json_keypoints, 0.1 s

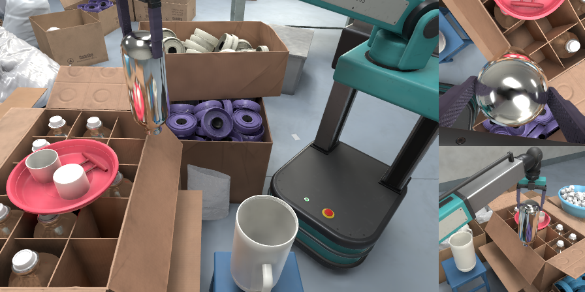R 654 -439 922, 0 0 -100, 3 -100 0, 110. Camera 1064 205 1229, -57 -50 -65, -69 72 5
{"arm": {"points": [653.8, -439.0, 1042.5, 652.2, -374.0, 922.5, 656.1, -503.9, 922.5]}}

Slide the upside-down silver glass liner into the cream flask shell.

{"arm": {"points": [653.3, -382.0, 1043.4, 649.3, -322.1, 923.4, 658.1, -441.7, 923.3]}}
